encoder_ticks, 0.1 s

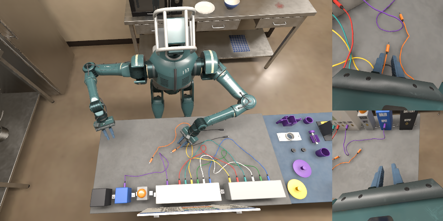R joints 118 105 -116 124 -97 56 3, 412 -413 171, 61 19 -77, 29 -96 0, 22. L joints 75 40 -95 113 -122 42 24, 457 17 63, 34 -56 -76, -85 -52 1, 22. Torso joints 368. Base. Camera 753 -71 1159, -45 1 -89, 6 100 -2
3392,3248,733,3453,944,2683,2084,22,2896,2505,962,3332,656,2523,2325,22,368,0,0,2048

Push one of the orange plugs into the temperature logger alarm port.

3391,3247,731,3452,944,2680,2083,22,2899,2485,951,3311,652,2515,2332,22,369,0,0,2048
